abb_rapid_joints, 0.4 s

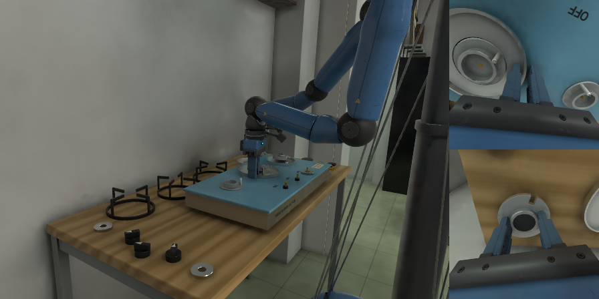R joints 33 34 44 5 -71 -37, 560 -504 33, 14 1 -99, -5 100 0, 45. L joints -19 0 102 0 -102 17, 420 102 85, 0 0 -100, 3 100 0, 16. Torso joints 775. Base. Camera 142 1095 394, 35 -91 -22, -93 -36 2
T_ROB_R: MoveAbsJ [32.9,33.9,43.6,5.2,-71.0,-37.5], vmax, fine, tool0;
T_ROB_R: g_MoveTo 44.6;
T_ROB_L: MoveAbsJ [-18.6,0.5,101.8,0.0,-102.1,16.8], vmax, fine, tool0;
T_ROB_L: g_MoveTo 15.7;
Set_torso [775.4];
Set_base [0.0,0.0,0.0];

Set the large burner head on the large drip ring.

T_ROB_R: MoveAbsJ [31.8,29.9,53.9,4.9,-77.2,-35.5], vmax, fine, tool0;
T_ROB_R: g_MoveTo 34.5;
T_ROB_L: MoveAbsJ [-18.1,0.6,105.7,0.0,-106.1,16.3], vmax, fine, tool0;
T_ROB_L: g_MoveTo 55.7;
